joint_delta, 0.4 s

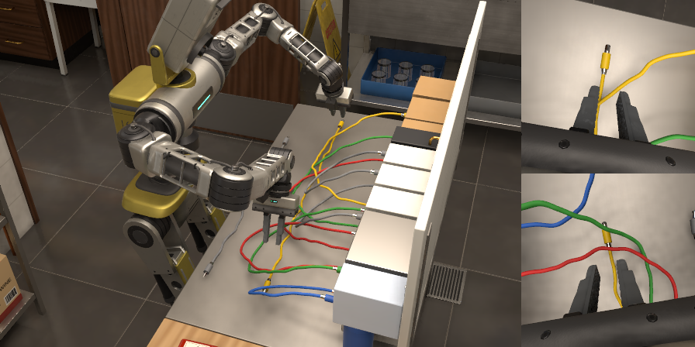R joints 95 23 -115 115 -96 93 -2, 348 -144 119, 3 -43 -90, -100 -8 0, 23. L joints 65 90 -87 111 58 -77 117, 333 517 97, 4 40 -92, 100 -4 2, 23. Torso joints 449. Base. Camera 812 -1283 1297, -31 72 -62, 93 36 -4

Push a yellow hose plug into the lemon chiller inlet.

R470491481481468480504500 L487494494467496504503500 B500500500
